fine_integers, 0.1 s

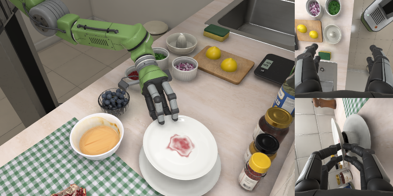R 524 -642 85, 22 -90 -39, -10 38 -92, 0, tips 18 -9 142, 18 5 141, -18 7 141, -18 -7 142. L 609 -97 250, 0 -15 -99, -73 68 -10, 126, tips 18 74 147, 18 -74 147, -18 -74 147, -18 74 147. Camera 449 -1010 530, 5 71 -70, 99 -10 -3
52381,-64160,8488,-3078,24951,-16582,0,1807,-941,14230,1842,480,14057,-1842,651,14112,-1842,-698,14195,60892,-9737,24957,12184,-28201,2091,12610,1842,7401,14657,1842,-7409,14653,-1842,-7409,14653,-1842,7409,14653

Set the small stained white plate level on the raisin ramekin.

52421,-64128,7621,-3077,24879,-16661,0,1816,351,13453,1842,-1134,13152,-1842,-1256,13093,-1842,1691,12694,60862,-9689,24978,12186,-28207,2119,12610,1842,7401,14657,1842,-7409,14653,-1842,-7409,14653,-1842,7409,14653
